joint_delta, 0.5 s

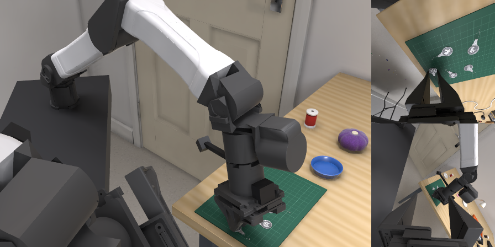R joints -29 -36 145 72 29 47, 211 -195 221, 41 77 -49, 81 -6 58, 75. L joints 50 56 57 51 86 -15, 390 -94 17, 12 -26 -96, 91 41 0, 19. Camera 236 -559 557, 11 82 -56, 99 -14 0

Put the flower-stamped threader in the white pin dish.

L500497472540500499490
